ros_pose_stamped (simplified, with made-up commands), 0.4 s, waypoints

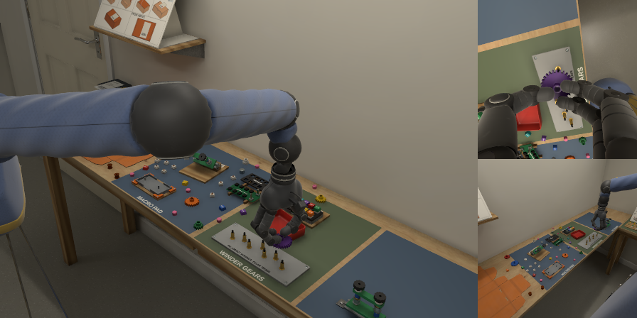R 754 -431 896, 0 1 -100, -100 -7 0, 6, tips 0 -16 158, 15 14 160, -15 10 159. Base. Camera 223 -1321 1699, 37 79 -49, 91 -42 1
pose: {position: {x: 0.7539, y: -0.4306, z: 0.8959}, orientation: {x: -0.732, y: 0.681, z: 0.003, w: 0.002}}
gripper: {position: 0.0058}
thumb: {thumb_x: 0.0000, thumb_y: -0.0163, thumb_z: 0.1585}
index: {index_x: 0.0152, index_y: 0.0141, index_z: 0.1600}
middle: {middle_x: -0.0152, middle_y: 0.0099, middle_z: 0.1592}
base: {forward: 0.0000, left: 0.0000, turn_left: 0.000}

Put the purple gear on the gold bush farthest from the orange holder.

pose: {position: {x: 0.7528, y: -0.4464, z: 0.8527}, orientation: {x: -0.744, y: 0.668, z: 0.000, w: -0.002}}
gripper: {position: 0.0039}
thumb: {thumb_x: 0.0000, thumb_y: -0.0156, thumb_z: 0.1574}
index: {index_x: 0.0152, index_y: 0.0119, index_z: 0.1591}
middle: {middle_x: -0.0152, middle_y: 0.0097, middle_z: 0.1590}
